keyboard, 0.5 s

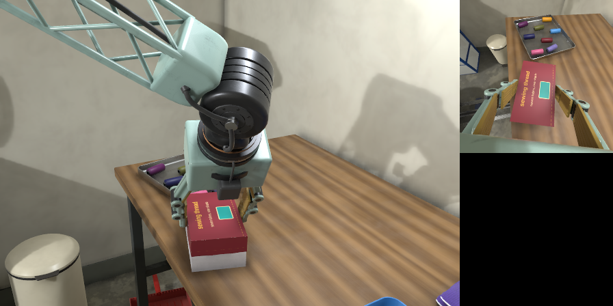R -26 409 686, -11 83 55, 98 1 18, 103. Base. Camera 484, 0 38 92, 100 -1 0

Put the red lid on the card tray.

> a1 f8 w3 k3 l1 x1
